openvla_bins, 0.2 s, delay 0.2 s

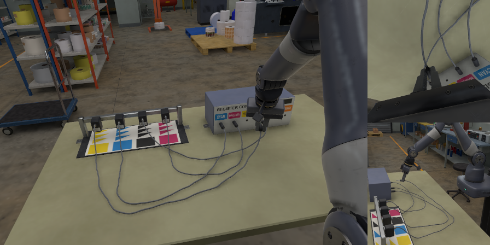R 270 17 826, 11 65 75, -97 -9 22, 12. Base. Camera 545, -5 -85 -52

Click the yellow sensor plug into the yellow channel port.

126 129 143 126 105 113 1 128 128 128
